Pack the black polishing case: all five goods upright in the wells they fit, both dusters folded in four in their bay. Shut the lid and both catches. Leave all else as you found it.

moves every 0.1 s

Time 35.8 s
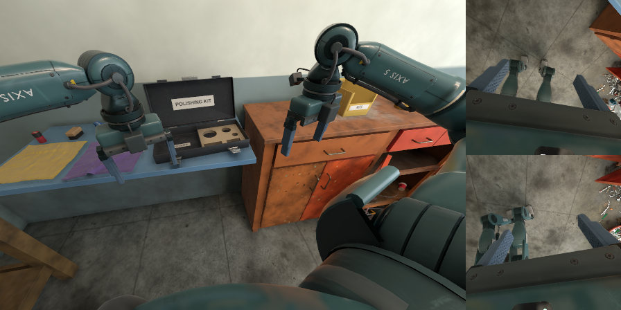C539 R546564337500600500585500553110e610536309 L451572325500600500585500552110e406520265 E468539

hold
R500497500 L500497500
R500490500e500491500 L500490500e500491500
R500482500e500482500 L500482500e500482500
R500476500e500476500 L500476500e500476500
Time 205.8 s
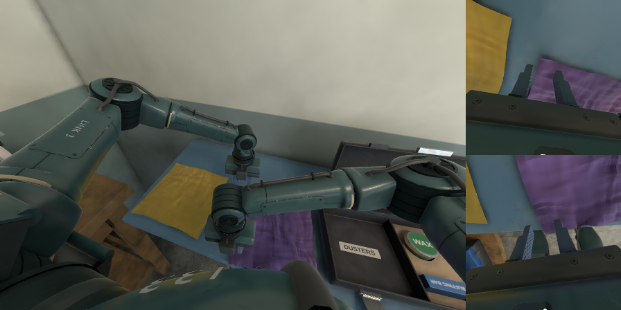C542 R501625294502600500599498483036e573552290 L510626347502600499598498482036e443537332 E520541

R502522496 L499523498500498498500
R501517498500499499500 L500518498500499499500
R500513499 L500514499
R500510500 L501511500
R501506500 L501506500
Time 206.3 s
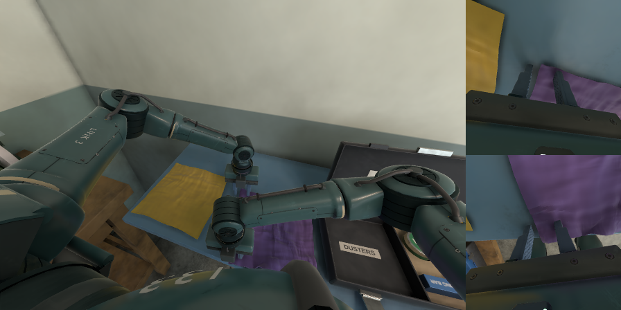C542 R501633293503600500599497484036e571557290 L510633347503600499599497484036e444543333 E520541

hold
hold
R501503500499500500464 L499503500500500500464
hold
R501503500500500499500
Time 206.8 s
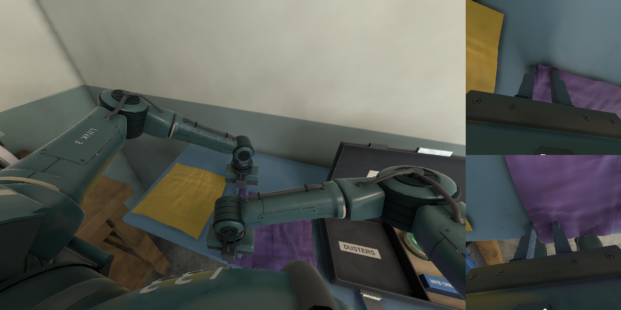C542 R501633294503600499599497484023e572557290 L510633347503600500599497484020e444543333 E520541

R500503500
hold
L498504500
hold
hold
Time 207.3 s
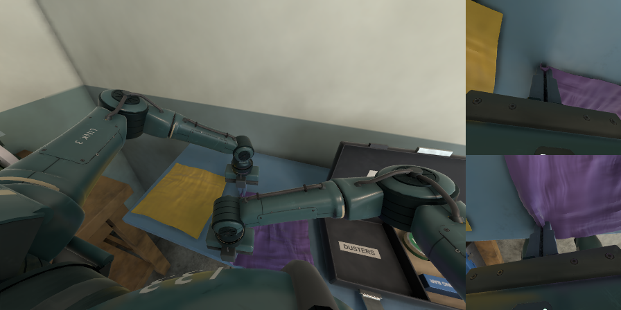C542 R501632294503600500599497484002e571557290 L511633347504600500599496484002e444543333 E520541

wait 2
R502496500 L501496500
R506487499500500501500 L504487499499500502500
R510473498500501502500e516482500 L510473498e508482502
R514463497 L514463497500500502500
R517457498500500501500 L518457498
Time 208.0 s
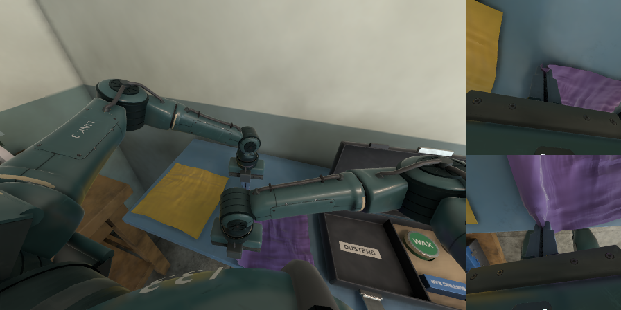C542 R505622293501600500599499484002e577550289 L514623346501600499599498484002e446537333 E520541

R520456499500500501500 L520456498500500502500
R522456499 L523456499
R525457499499500501500 L525457499500500501500
R527459500 L526459500e523480496
R528460501 L528460500
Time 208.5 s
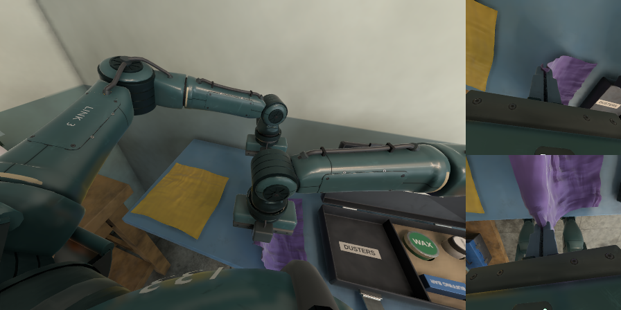C542 R518599292499600500599501484002e592538284 L527600346499600499599500484002e455527331 E520541

R530461501 L530461501
R531461501 L531461501
R532462502e526478478 L532461502
R531462501 L532462502
R529464501 L530465501
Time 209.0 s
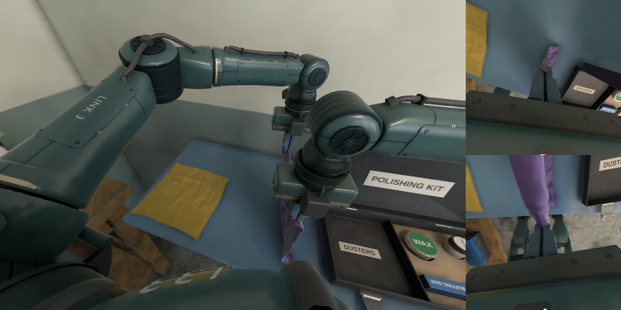C542 R534578292499600500599501484002e606527273 L543579346500600499599500484002e471520327 E520541

R526468501500501500500 L526469501
R520477501 L519477501
R513485501 L513484501
R506493501 L506493501
hold
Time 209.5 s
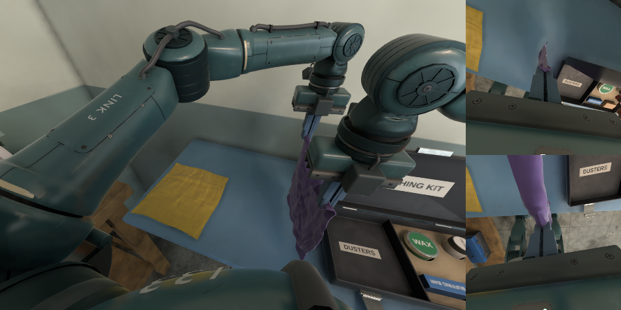C542 R543567293499600500599501483002e612523266 L552568346500600499599500484002e482517322 E520541

hold
hold
L500500500
R498502500 L498502500e500497500
R491508501 L492508501
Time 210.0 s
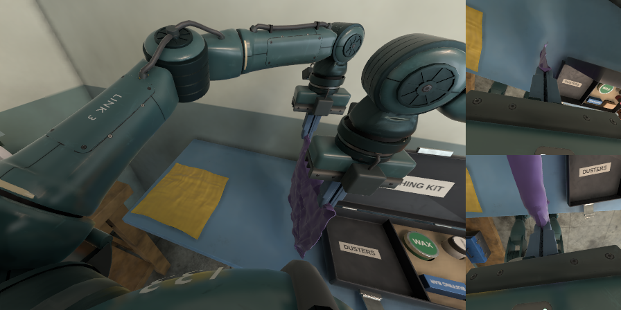C542 R543567293500600500599500483002e612523266 L552568346500600499599500484002e482517322 E520541

R484516503 L484515503
R476523505 L476523505
R471529505 L471529505
R469531505 L469531505
R469531505501499500500 L469531505e470509510
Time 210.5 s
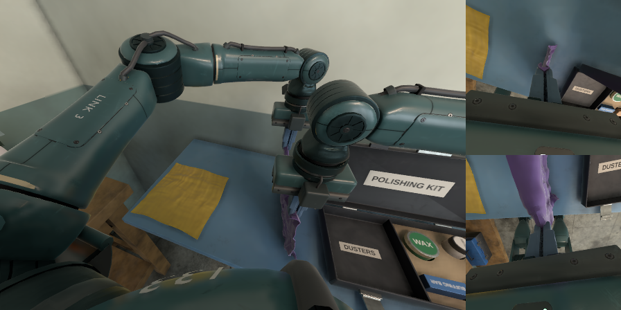C542 R530580295500600499599500483002e603528276 L540581349500600499599500484002e468520328 E520541

R469531505 L469531505e471506507
R469531505 L469531505e471508506
R469531504 L469531505e473512506
R469530505 L469531505501500501500
R469531505 L470530505
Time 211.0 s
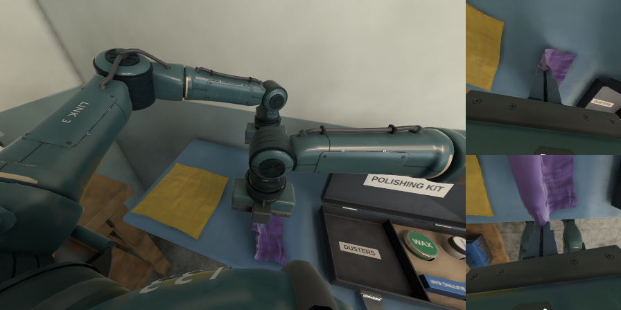C542 R514597298500600500599500484002e588536286 L523597351499600500599501484002e453526331 E520541

R469531505 L470531504
R470531504e468514511 L470531505
R479529503 L478530503
R502525500 L502524500e506512502
R524519497 L524519496500500500500e525508502
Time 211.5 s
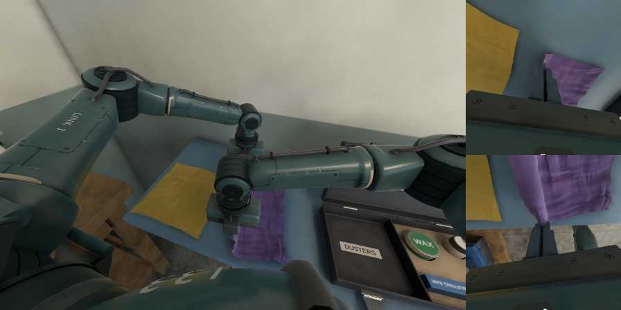C542 R503612299500600500599500484002e577543290 L513613353499600500599501484002e446533332 E520541

R536515494500500500500 L536515495
R535513494 L535513494
R527509496 L527509496
R518506497 L518506497
R509503498 L510503499
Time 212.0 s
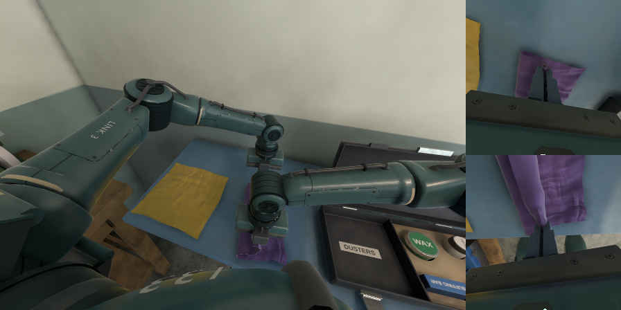C542 R518618297500600500599500484002e590545285 L528619351499600500599501484002e460538332 E520541

R503501499
hold
L499499500
hold
R502501500 L502501499
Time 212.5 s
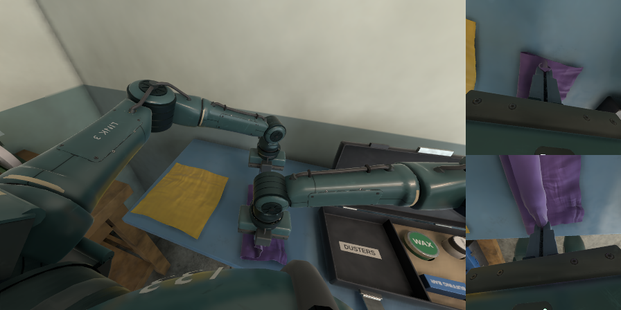C542 R519618297500600500599500484002e591546285 L529619350499600500599501484002e461538332 E520541

R508504498 L508504497
R516508495 L515508495
R523512493 L523512492
R527515491 L526515491e528510494
R525516492 L525516492e526510492
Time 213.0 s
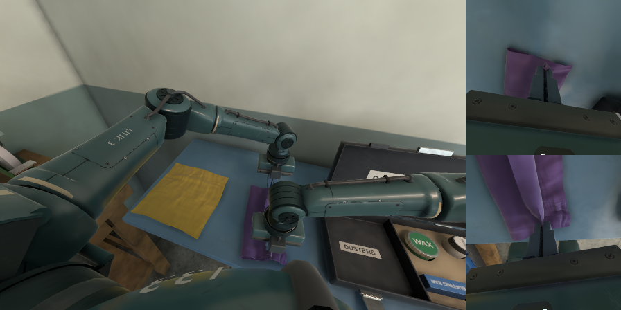C542 R528623294500600500599500484002e599547280 L537624347499600500599501484002e470542330 E520541

R521516494 L521515494e522512493
R515514497 L515514496e517511494
R510512497 L509512498
R505504500 L505504500
hold
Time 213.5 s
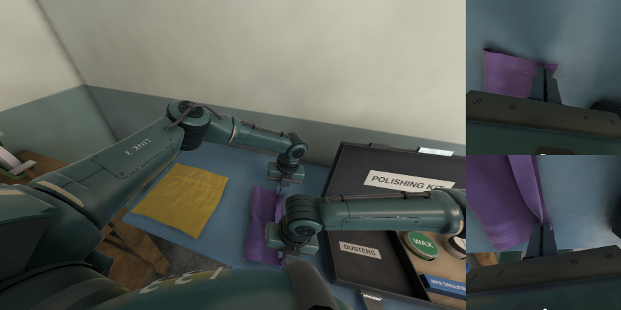C542 R535629292500600500599500484002e604550276 L545630345499600500599501484002e478547327 E520541

R500500500
hold
R500500500500499500540 L499500500500500500540
R500500500500499500540 L499500500500500500540
R500500500500500500537 L500500500500500500539
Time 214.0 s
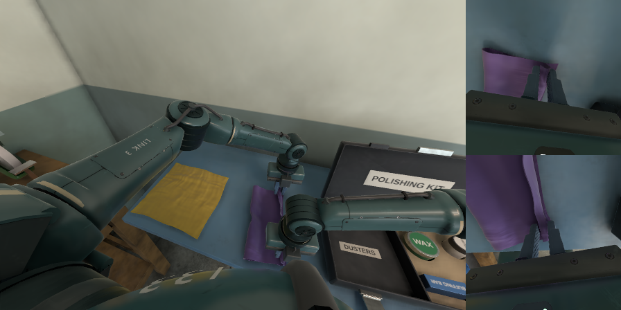C542 R535629292500600500599500484020e604550276 L544630345499600500599501484019e477547327 E520541

hold
hold
hold
hold
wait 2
L500499500
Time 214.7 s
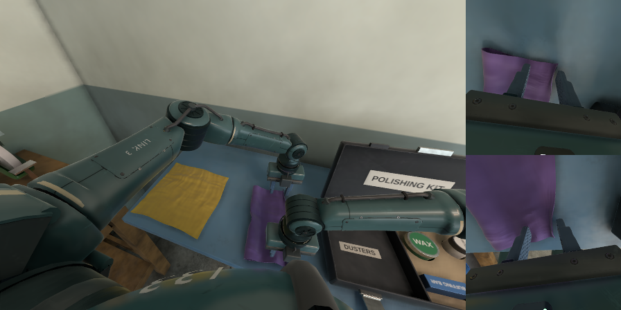C542 R535629292500600500599500484044e604550276 L545630345499600500599501484044e478547327 E520541

R500498500 L500497500
R499490500 L499490501
R498481501 L497482501500501500500
R499474502500496500500 L492474500501504500500
R502472504501492500500 L486471498501509499500
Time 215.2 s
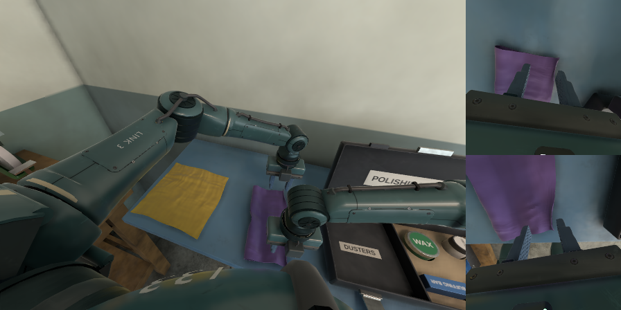C542 R535621293500600500599500488044e605546276 L542621345499600501598501480044e474542329 E520541

R505479505502487500500e507481496 L480478498501514499500e475481507
R508490506502483500500 L476489498502517499500e473484506
R509496506502481501500 L475496497502518499500
R509497507502481501500 L475497497502519498500
R509497507502481500500 L476498496502519498500
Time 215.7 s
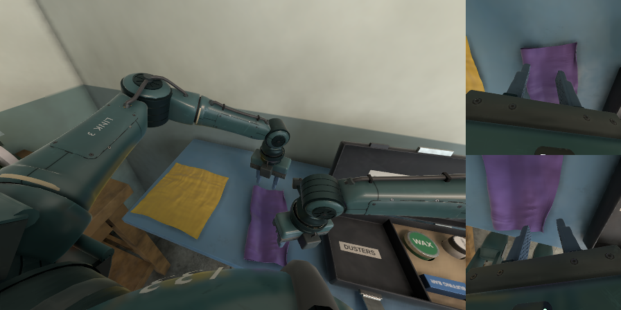C542 R539616296498600504598501520044e609540273 L530616344504600504586499449044e459535332 E520541

R509498507502481500500 L476498496502519499500
R508498507502481501500 L478498495501518499500
R507498508503481501500 L480497495501518499500
R505498510503482501500 L483498494502519499500
R504499510502482501500 L486499492502519498500e483496499
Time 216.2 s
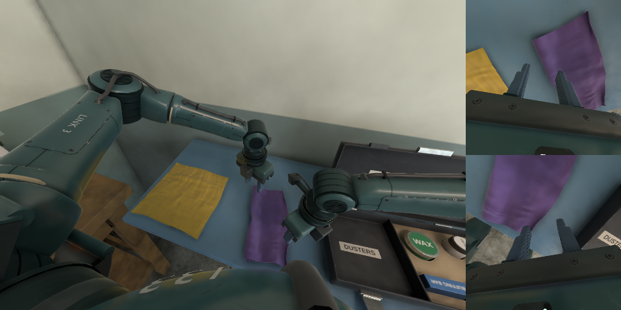C542 R543615300494600508586501552044e612539269 L519615341508600506564500423044e446534332 E520541

R503499511502481501500 L489499490501519498500
R502500511502481501500 L491499490501518498500
R501500512501481502500 L493500488501518498500
R501499513501481502500 L496500487501519498500
R499500514502481502500 L499500486501519498500
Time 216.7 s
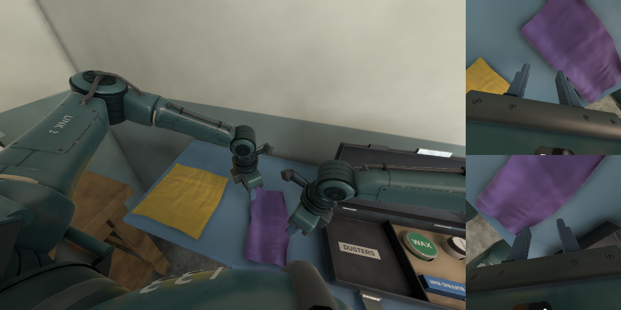C542 R544615307488599508562501578044e613540268 L515616335514599504533499406044e438534332 E520541

R498501514502481502500 L500501485500518498500
R497501515501481502500 L502501484500518497500e497499499
R497501515501481502500e494502505 L503501484500519497500
R497501515502481502500e495501505 L503500484501519498500
R497500515502482502500 L502500485501518498500
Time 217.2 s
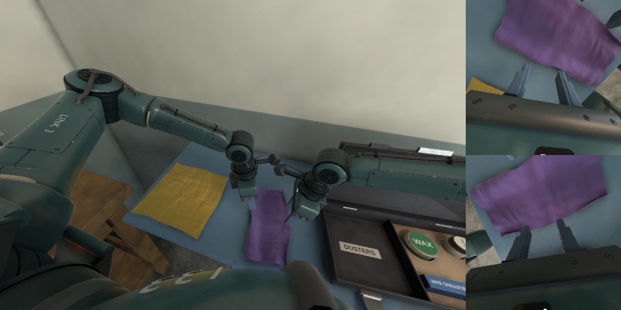C542 R542615315482598506532500595044e611540270 L516615327519598500499500400044e436533331 E520541

R497501513501484502500 L502501486500516498500
R498501511501486502500 L502501488500513498500
R499500506501492501500 L501501493500508499500
hold
hold
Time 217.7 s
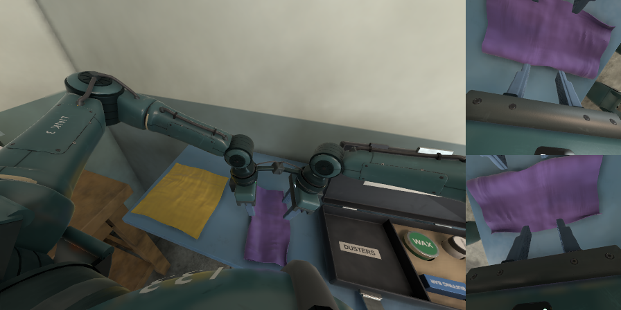C542 R541615318479598504516500599044e610542272 L517616323520598497483500401044e436534331 E520541

hold
R499508498 L502507498
R498517495499499500500 L503516496500499500500
R496526493 L505526493
R496530492500499499500 L505530492500498500500
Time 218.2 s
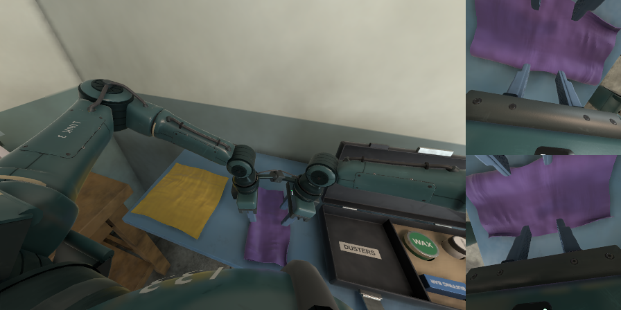C542 R540623316479598503515501599044e609545272 L518624320520598497484500401044e439538332 E520541

R496527493 L505527494
R497520496e495509503 L504520496
R498515499e497505502 L503515498
R498512500e497504502 L502512499
R498507500 L501507500
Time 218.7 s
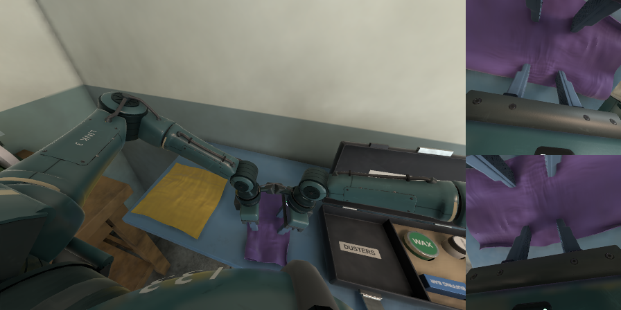C542 R539632315480598503515500599044e607550274 L520633319520598497486500401044e443544333 E520541

L500503500
L500503500
hold
R500504499500499501490 L500503500500500500490
R500504499500499501490 L500503500500500500490
R499505499500500500490 L500503500499500500490
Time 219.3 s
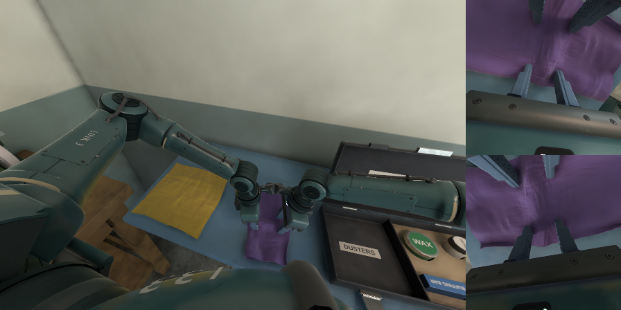C542 R539632315480598503514500599035e607550274 L520633319521598498486501401034e443544333 E520541

R500505500500501500490 L500503500499500500490
R500505500499500500490 L499503500500500500490
R501505500499500500490 L499503500500500500490
R501505500500500500490 L499503500500500500490
R501505499500500500492 L499503500499500500492
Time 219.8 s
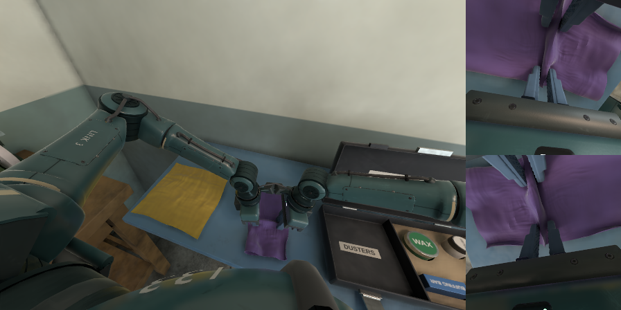C542 R538632315480598503515500599015e607550274 L520633319521598498486501401014e443545333 E520541

R501505499500500500492 L499503500499500501493
hold
hold
L499503501500500500500
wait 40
R500495500 L500494501e501494500
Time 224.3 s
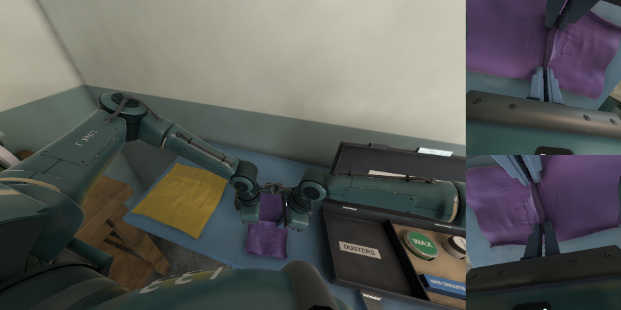C542 R538632315480598503515500599006e607550274 L520633319521598497486500401004e443545333 E520541

R500485500 L500483501e499486501
R500470501500500500495 L500469501
R500460500 L499460499
R500453501 L500455499
R501455498e505475495 L502456499e495488498
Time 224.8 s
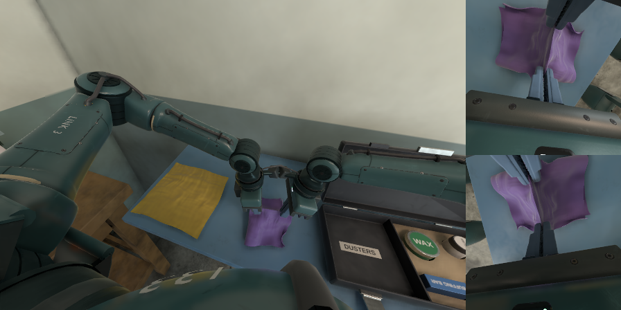C542 R539613315480598503514500599002e609542272 L520613319521598497486500401004e440535332 E520541

R506457494499501500500e510475491 L507458495500501500500e502475497
R513460490e512477486 L512461490
R521468483500501500500 L521468483
R527474477500501500500 L528475478500501501500
R532482473499502500500 L532483474500502501500
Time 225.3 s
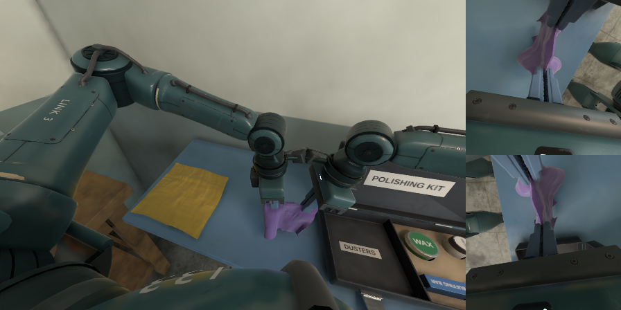C542 R548595306480598504516500599002e618531262 L531596311520598497484500401004e447524331 E520541

R534487472 L535487473500502500500
R534490472500501500500 L535489472e541492495
R534489472500502500500 L535489472500502499500e541491492
R535489471 L535489472e540493490
R534489471499501500500 L534490473500501500500e539495488
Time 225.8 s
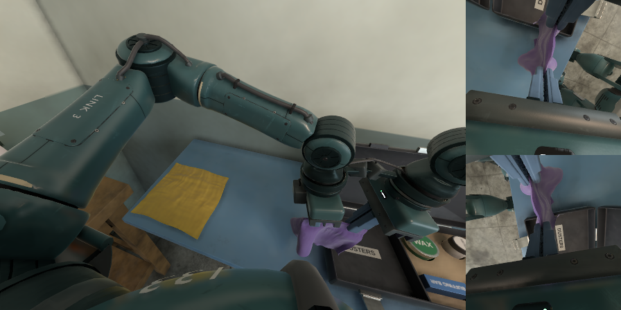C542 R567589291480598504519500598002e630531239 L549590296521598496481500402004e468520328 E520541

R533489472499501500500 L534490474500501500500e539496486
R532490474499502500500 L532490475500502500500e535495485
R525492480 L525492480e526497488
R516495486 L517495486
R508497494 L508497494
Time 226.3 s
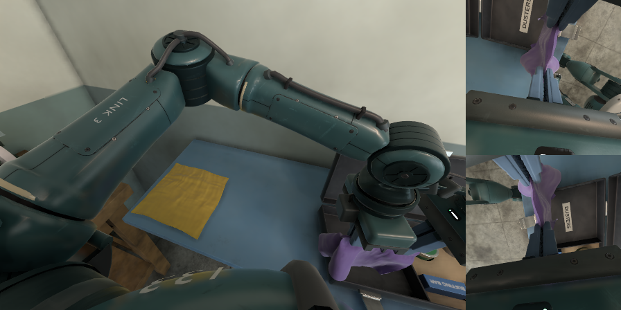C542 R579585280480598504521500598002e634533218 L562586285520598496479500402004e485518321 E520541

hold
R500500500
hold
hold
B496496499
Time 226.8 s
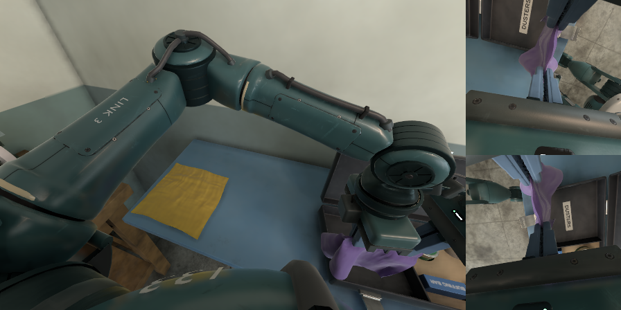C542 R580585280480598504521501598002e634533217 L562586285520598496479500402004e485518320 E520541

B489489498
B480481497
B474474495
L501500498 B470470494
B470471495
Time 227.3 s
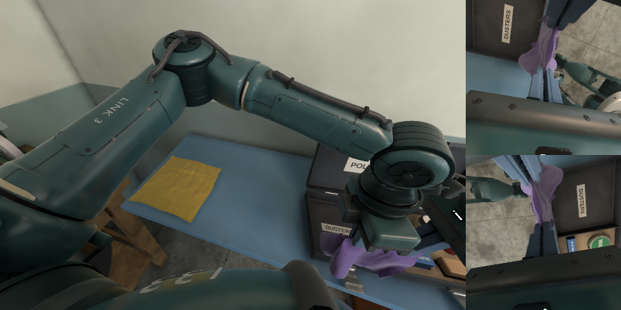C542 R580585280480598504521501598002e633533219 L562586285520598496479500402004e484518323 E520541

B474475496
B481481497
B490489498
hold
hold
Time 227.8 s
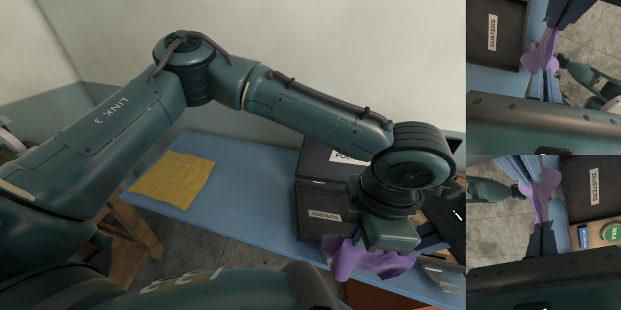C542 R580585280480598504521501598002e634533217 L562586285520598496479500402004e485518320 E520541

hold
hold
hold
hold
hold
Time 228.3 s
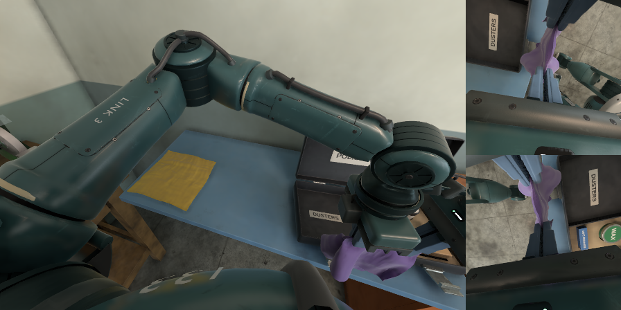C542 R580585280480598504521501598002e634533217 L562586285520598496479500402004e485518320 E520541

hold
hold
hold
R501509503 L501509503
R503520506 L503519506
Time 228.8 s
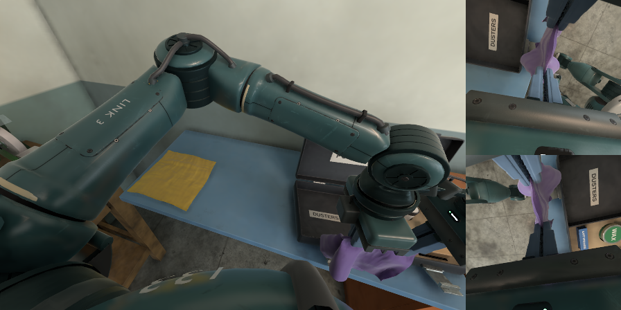C542 R580587281480598504521501598002e634534217 L563588286520598496479500402004e485519321 E520541

R505531510 L505531509
R506537514 L506537514
R507535522501500500500 L507535522
R508528531 L508527531e499518504
R508519537 L508519538e497515504
